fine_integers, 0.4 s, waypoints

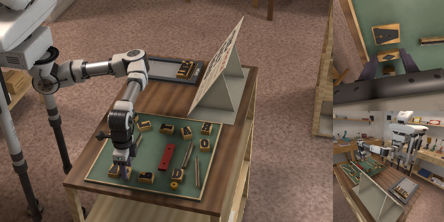R 653 -264 36, 0 -1 -100, -12 99 -1, 52. Base. Camera 1181 -1363 1226, -25 75 -61, 96 28 -5
65259,-26367,3609,-1949,31326,-105,5220,0,0,0

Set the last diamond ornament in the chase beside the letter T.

65259,-26367,4409,-1787,31285,-138,3992,11,-32,3
